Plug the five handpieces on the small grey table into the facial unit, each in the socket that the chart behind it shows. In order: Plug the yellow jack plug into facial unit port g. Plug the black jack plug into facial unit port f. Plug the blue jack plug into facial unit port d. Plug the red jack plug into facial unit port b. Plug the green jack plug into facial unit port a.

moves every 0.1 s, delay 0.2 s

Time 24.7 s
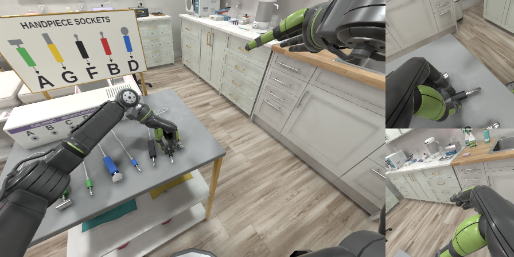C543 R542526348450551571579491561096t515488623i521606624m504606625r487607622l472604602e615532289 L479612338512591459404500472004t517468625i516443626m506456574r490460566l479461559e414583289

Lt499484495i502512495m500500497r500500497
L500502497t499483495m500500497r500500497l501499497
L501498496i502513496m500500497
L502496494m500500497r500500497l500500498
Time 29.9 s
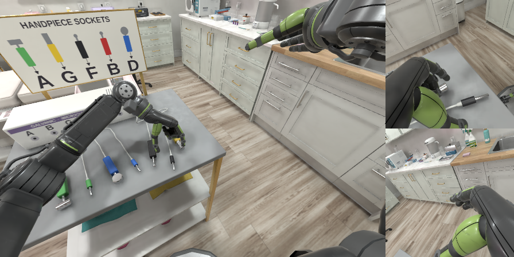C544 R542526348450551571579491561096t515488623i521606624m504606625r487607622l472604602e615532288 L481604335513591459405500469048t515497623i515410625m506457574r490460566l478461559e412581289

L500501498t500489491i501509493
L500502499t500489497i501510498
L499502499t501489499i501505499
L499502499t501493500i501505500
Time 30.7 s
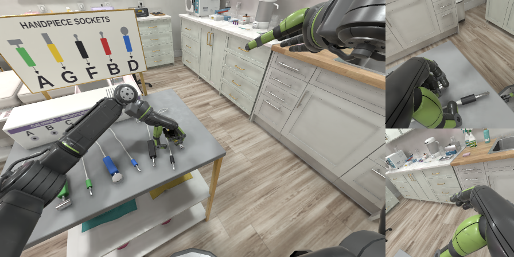C544 R542526348450551571579491561096t515488623i521606624m504606625r487607622l472604602e615532288 L481607335513591459405500469014t517473607i517432608m506457574r490460566l478461559e412582289

L499502499t501496500i500501501m500500501r500500501l500500501
L500501499t500498499i500503499r501500500
L500501499t500499500i500501500
L499502498i500502499
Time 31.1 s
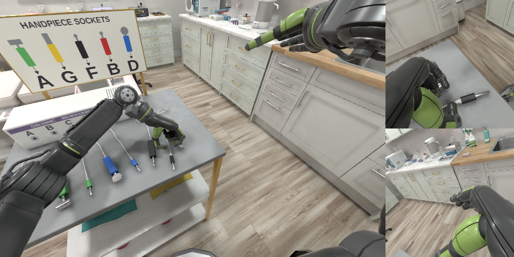C544 R542526348450551571579491561096t515488623i521606624m504606625r487607622l472604602e615532288 L481608335513591459405500469013t517473606i517434608m507456574r490460566l479461559e412583288

L499502498i500499501r499500500
L499502499
hold
L500501499i500499500
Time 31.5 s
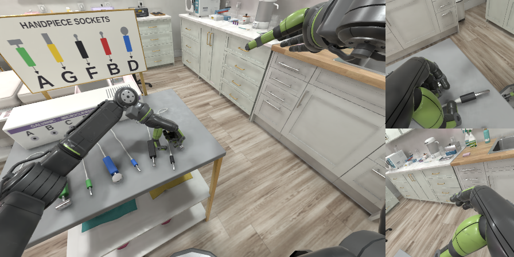C544 R542526348450551571579491561096t515488623i521606624m504606625r487607622l472604602e615532288 L481609335513591459405500469011t517472606i518436607m507457574r490460566l478461560e412583288

L500502499e498499499
L499502499
hold
L499500499500499500500
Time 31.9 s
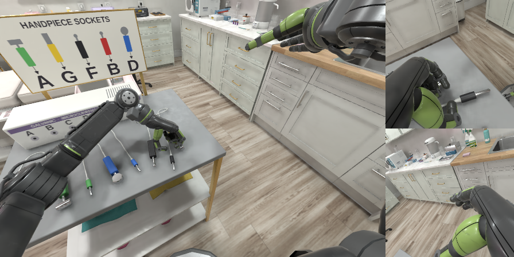C544 R542526348450551571579491561096t515488623i521606624m504606625r487607622l472604602e615532288 L481610335513591459405500469012t517472606i518434608m507457574r490460566l478461560e412583288

hold
hold
L500500492501502500500
L501502486501504500500
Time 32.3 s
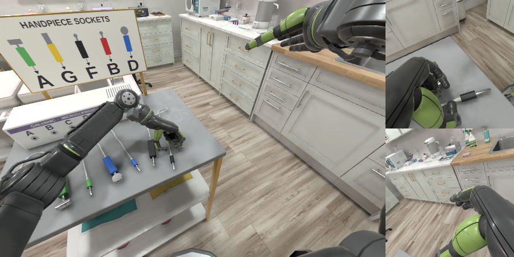C544 R542525348450551571579491561096t515488623i521606624m504606625r487607622l472604602e615532288 L481610335513590460405500469012t517472606i518434608m507457574r490460566l478461560e412583288

L501503485500504500500
L501505488500504499500
L500508492
L499510496
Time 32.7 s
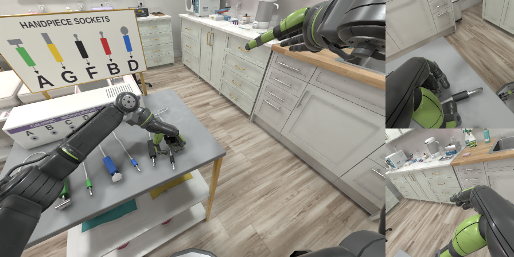C544 R542525348450551571579491561096t515488623i521606624m504606625r487607622l472604602e615532288 L481611332512591460404500472012t517472606i518434608m507457574r490460566l478461560e410585287

L499509499
L499506500
L500503499
hold
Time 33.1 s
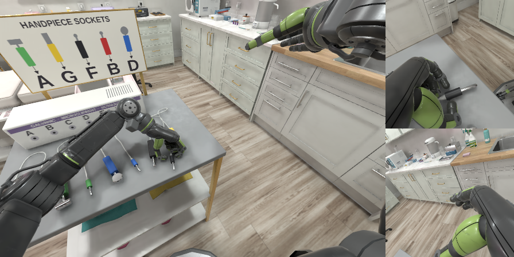C544 R542525348450551571579491561096t515488623i521606624m504606625r487607622l472604602e615532288 L481616329511591459403500475012t517472606i518434608m507457574r490460566l478461560e410587285

hold
Lt500495500i500505500
hold
Li500505500
Li501505500
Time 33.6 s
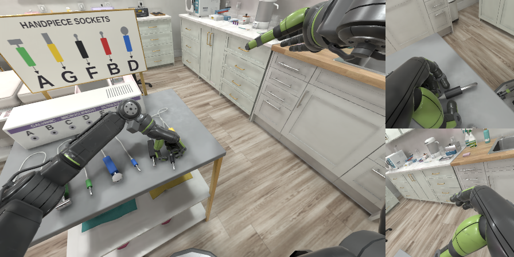C544 R542525348450551571579491561096t515488623i521606624m504606625r487607622l472604602e615532289 L482616329511591460403501475010t517471606i518435608m507457574r490460566l478461560e410588285

Lt500499500i501505500
Li500501500
Lt500500499i500502498m500500499l501500499
Lt501496498i501504497m500500497r500500497l501500497
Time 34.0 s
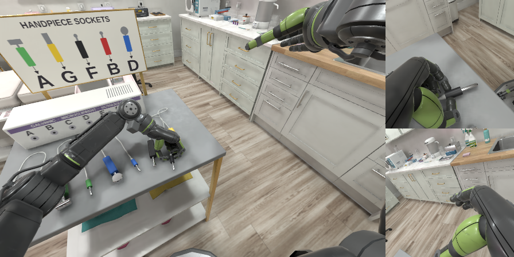C544 R542525348450551571579491561096t515488623i521606624m504606625r487607622l472604602e615532289 L482616329511591460403501475003t517467606i519441608m507457574r490460566l478461560e410588285

Lt501495497i501505497
Lt500498499i500502499m500500497r500500497l501500497
L499496499i500503500m500500497r500500497l501500498
L499492499m500500497l500500498
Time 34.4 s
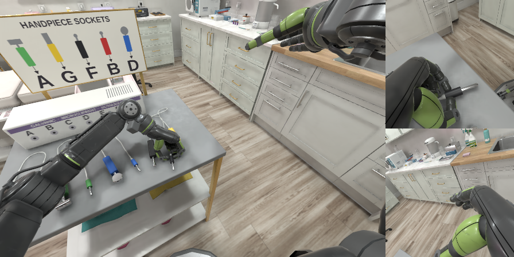C544 R542525348450551571579491561096t515488623i521606624m504606625r487607622l472604602e615532288 L482617329511591459403500475002t518466605i519442607m507457572r490460564l479461557e410588285

L499487500499498500500i501504499m500500497r500500497l500500498
L497482500497494499500m500500497r500499498l500499498
L494479501495485498500
L491479503491473496500
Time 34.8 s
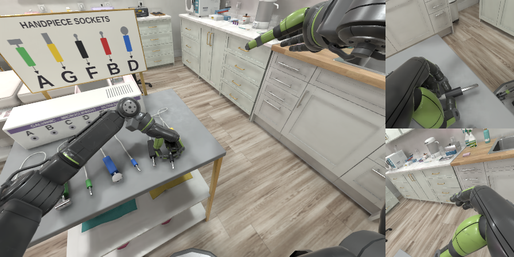C544 R542525348450551571579491561096t515488623i521606624m504606625r487607622l472604602e615532288 L481614329512590459404500473002t518466605i518442608m507457568r490460561l479461555e410587285

L487482504488466495500m500499499r500499499l500499499e472501481
L483484505487463494500
L481486506487463494500
L480488508487465495500i500504498r500499499
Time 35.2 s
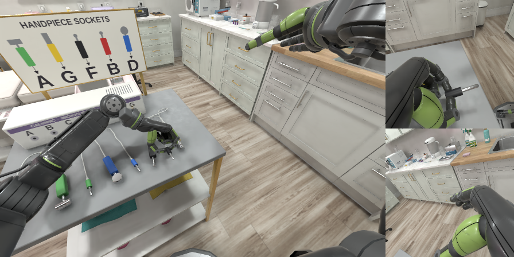C544 R542525348450551571579491561096t515488623i521606624m504606625r487607622l472604602e615532288 L479605331531584456419499441002t518466605i519442608m507456566r490459559l478459553e401586280

L478490509487465495500t500499500
L477492510487464494500
L475494511487463494500
L474496512487463494500
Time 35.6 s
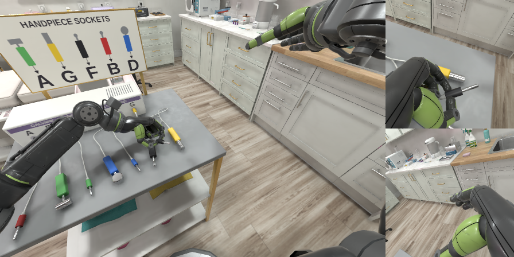C544 R542525348450551571579491561096t515488623i521606624m504606625r487607622l472604602e615532289 L471600335560572465460489409003t518466606i518442608m507456565r490458558l478459553e390586270

L473497513487464494500t500498499
L473498514487464495500
L474500514487464495500t500497498i501505497m500500499l500500499
L475501514487464495500t500496498i501506497m500500498r500499499
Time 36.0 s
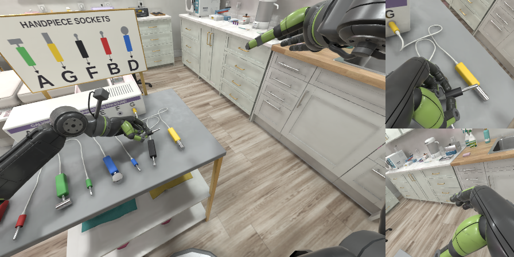C543 R542525348450551571579491561096t515488623i521606624m504606625r487607622l472604602e615532289 L461598342578562491511471405003t518466606i518442608m507456565r490458558l478459553e384584263

L475502514487464494500r500499498
L476502515487464494500t501495497i502507496e505497509
L477504516487463495500t501494497m500499499l500499499e508496514
L478506516487463495500i501507496e512497518
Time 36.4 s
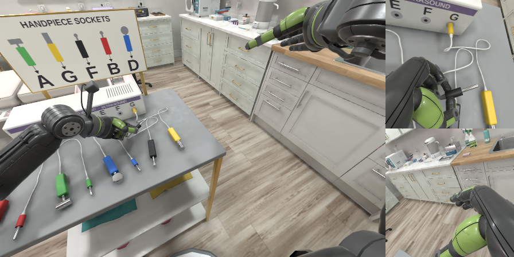C543 R542525348450551571579491561096t515488623i521606624m504606625r487607622l472604602e615532289 L450599350579557522554452431002t517466606i518442608m507456564r490457557l478459552e383583262

L480507516487463495500e516499521
L482507515487463495500e519497524
L485507514487465495500
L488508513488467495500
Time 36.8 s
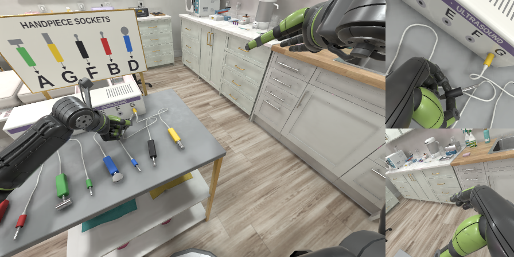C543 R542525348450551571579491561096t515488623i521606624m504606625r487607622l472604602e615532289 L439602358563558551575437479002t518466606i518443607m507455563r490457556l478458551e388583269

L491506511490472496500
L495504507493480498500t501497499i501505498
L497502504496488499500t500499500i500503499
Lt500499499m500501501r500500501l501501501
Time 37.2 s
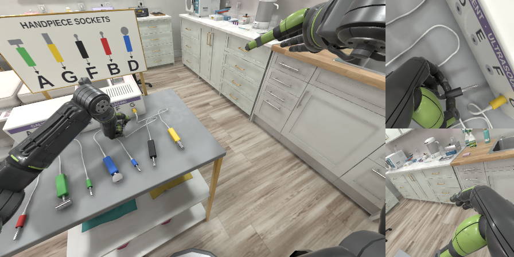C544 R542526348451551571579491561096t515488623i521606624m504606625r487607622l472604602e615532288 L433606365539565565569433527002t518466606i518443607m507455563r490457556l478458551e397582279

Li501503498m500501502
hold
hold
L497500503501499500500
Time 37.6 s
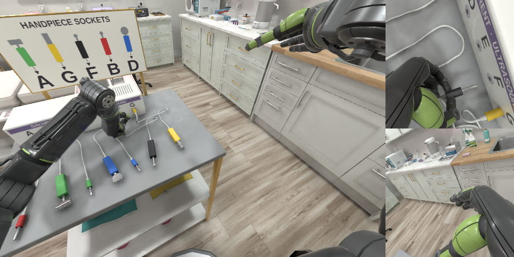C544 R542526348450551571579491561096t515488623i521606624m504606625r487607622l472604602e615532288 L432607366532567566565433536003t518466606i518442608m507455564r490457557l478459552e400581281

L494500507501498500500
L493499508
L494499507
L495499506
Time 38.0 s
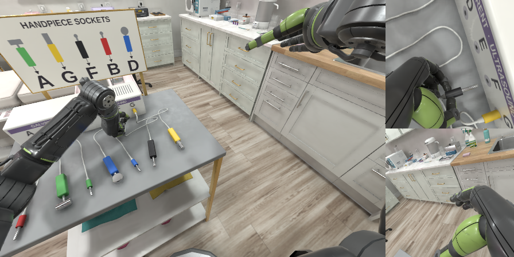C544 R542526348450551571579491561096t515488623i521606624m504606625r487607622l472604602e615532288 L431607368532567567565433537003t518466606i519442608m507456565r490457557l478459552e400581282

L495498506
L495498507
L495499507
L497499504
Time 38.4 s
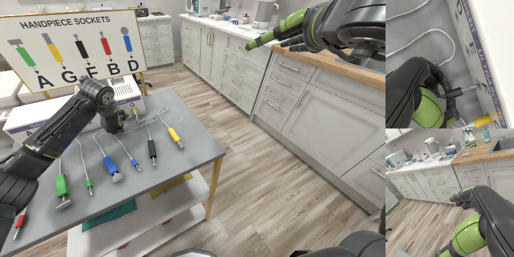C544 R542526348450551571579491561096t515488623i521606624m504606625r487607622l472604602e615532288 L429607371531567567564433537003t518466606i519442608m507456565r490457557l478459552e401580283

hold
Li500504498r500501501l500500501
Lt500497499i500505498
hold
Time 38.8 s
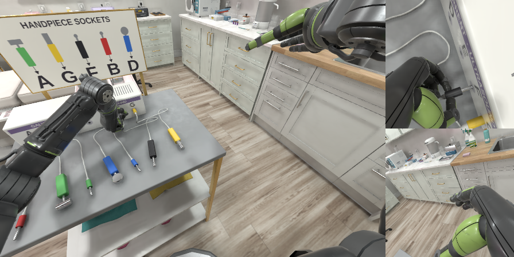C544 R542526348450551571579491561096t515488623i521606624m504606625r487607622l472604602e615532288 L428607373531567567564433537003t518466606i519442608m507456565r490457557l478459552e402579284

L499499500t501494497i501507496
L498498501t501490495i502511494r499499499l501500499
L497498504t502488493i503513492m500500499
L495498507t502486492i503514492r500499498
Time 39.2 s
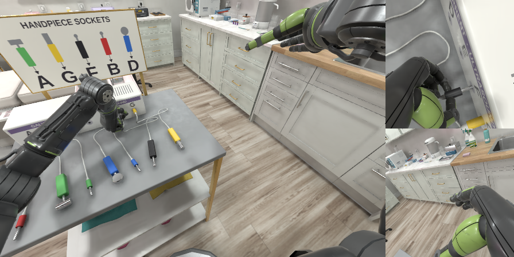C543 R542526348450551571579491561096t515488623i521606624m504606625r487607622l472604602e615532288 L427607374531567567564433537002t517466606i518442607m507456565r490458558l478459553e402579284

L494498509t503484491i504516490l500499499
L494499509t503482490i504518489m500499499
L493498509t504481489i505520487
L492498511
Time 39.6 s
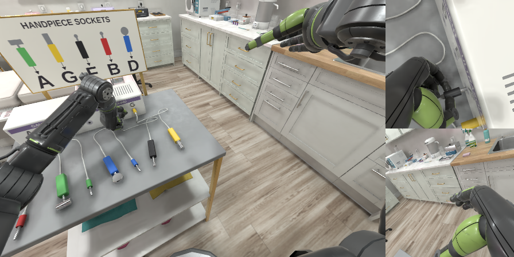C543 R542526348450551571579491561096t515488623i521606624m504606625r487607622l472604602e615532289 L426607376532567567564433537001t517465605i518443607m507456564r490457556l478458551e403578286

L493498511
L494498509
L494498507
hold
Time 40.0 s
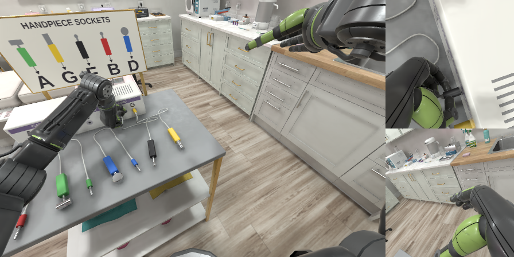C543 R542525348450550571579491561096t515488623i521606624m504606625r487607622l472604602e615532289 L425607379532567567564433537001t516465605i518442607m507455563r490457556l478458551e405577287

hold
L496498504
L497498501e496496499
L499498499
L500498497
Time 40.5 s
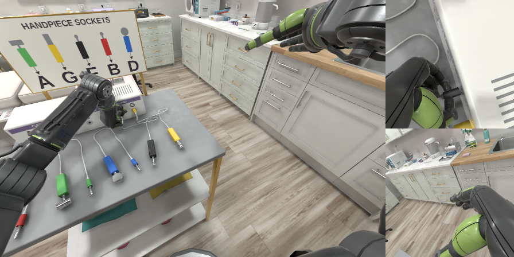C543 R542525348450550571579491561096t515488623i521606624m504606625r487607622l472604602e615532289 L424607379531567567564433537001t516465605i518442608m507455563r490457556l478458551e405577287

L500498497
Lt503480487
L500498498t502484490i504516489m500500499
Lt502488493i503513492m500500498r499499498l500500499
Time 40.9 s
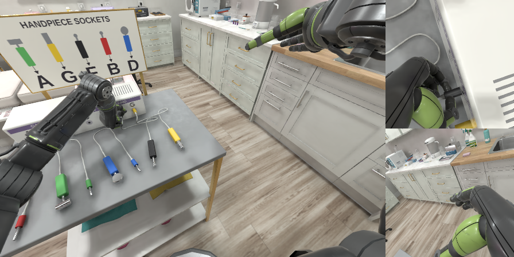C544 R542525348450551571579491561096t515488623i521606624m504606625r487607622l472604602e615532288 L425607378531567567564433537001t517465606i518443608m507455563r490457556l478458551e404576286

Lt501493497i502508496m500500499r500499499
Lt500497499i500503499r501500500
Lt500501500i500499500m500500501r500501501l500500501
Lt500503501i499497500
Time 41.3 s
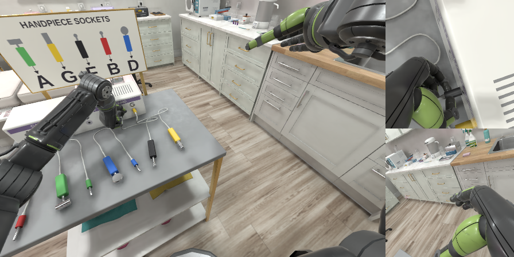C544 R542525348450551571579491561096t515488623i521606624m504606625r487607622l472604602e615532288 L425606378531567567564433537002t517465606i519443608m507455562r490456555l478458550e404576286

Lt500505500i500496499m500500501
Lt500507500i499493499m500501505r500502503l500500503
Lt500503500m500501506r500502506l501501504
Li499497500m500500506r500501504l501503506
L499499498m500500506r500500502l501502503
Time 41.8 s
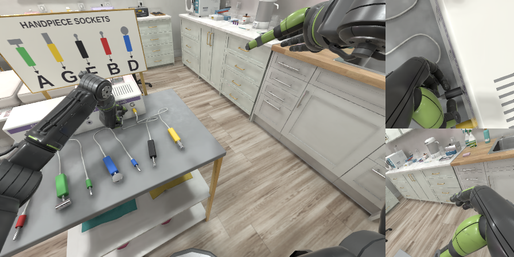C544 R542525348450551571579491561096t515488623i521606624m504606625r487607622l472604602e615532288 L425606378531567567564433537010t517471606i518437608m507455564r490458557l478458552e404576286

L498496495m500501505r500500502l500500502
L496492492m500501504l500500502
L495486487501502500500r500500502
L496482483502506501500r500500502
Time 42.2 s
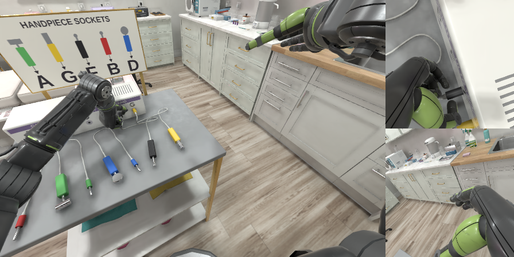C544 R542525348450551571579491561096t515488623i521606624m504606625r487607622l472604602e615532288 L425606377531567567564433537012t517472607i517434608m507456571r490459561l478460557e403576285

L498482481505517504500r500500502l501500501
L499485479509529507500r500500502
L502487477511535508500l501501501
L505489477511536508500
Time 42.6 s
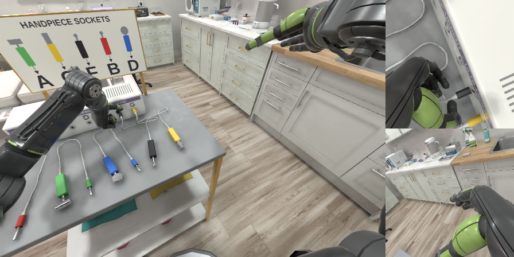C544 R542525348450551571579491561096t515488623i521606624m504606625r487607622l472604602e615532288 L424599371537565566570434526012t517472607i517434608m507457574r490459564l478460559e396576280

L507491477511535508500e475500470
L508493477511535507500r500500501e478499471
L510495477510536507500e482500473
L512497477511536508500e486502475
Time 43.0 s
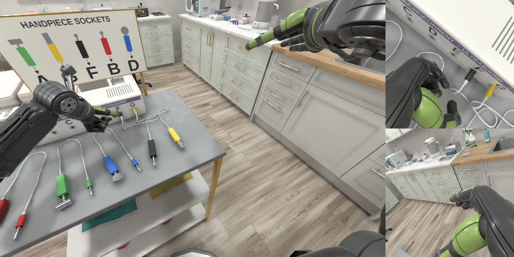C543 R542525348450551571579491561096t515488623i521606624m504606625r487607622l472604602e615532289 L427595361561562550578443475012t517472607i517434608m507457574r490459565l479461560e384578267

L513499477511536508500e488501478
L514501477511536508500
L514503479511535508500
L514504480511535508500
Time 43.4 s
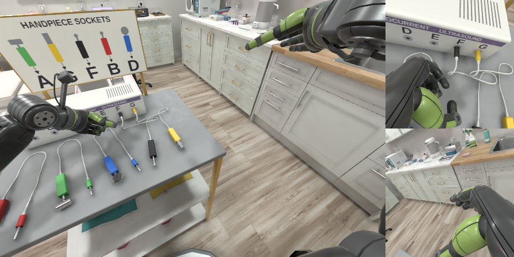C543 R542525348450551571579491561096t515488623i521606624m504606625r487607622l472604602e615532289 L433594350573564523558459429012t517472607i517434608m507457574r490459566l479461560e378578256

L514506481511535508500
L514508482511536508500
L514510483511536508500
L513512485511536508500
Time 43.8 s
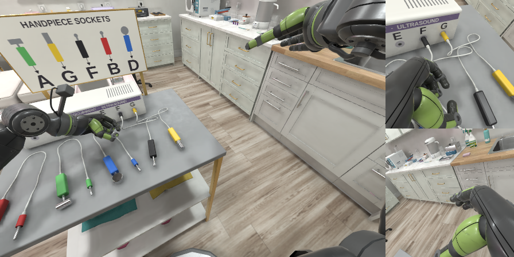C543 R542525348450551571579491561096t515488623i521606624m504606625r487607622l472604602e615532289 L439596340570571496517478404012t517472607i517434608m507457574r490459566l479461560e376579252

L511514487511536508500
L509515490511535508500
L507516492511533507500
L506515494510530507500
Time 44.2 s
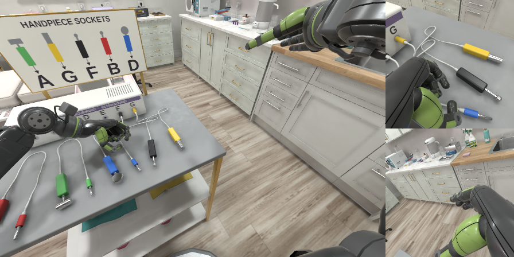C543 R542525348450551571579491561096t515488623i521606624m504606625r487607622l472604602e615532289 L443602333553581475466493406012t517472607i517434608m507457574r490459566l479461560e379583256

L503512496508524506500
L501508498505516504500
L500504499503508502500
hold
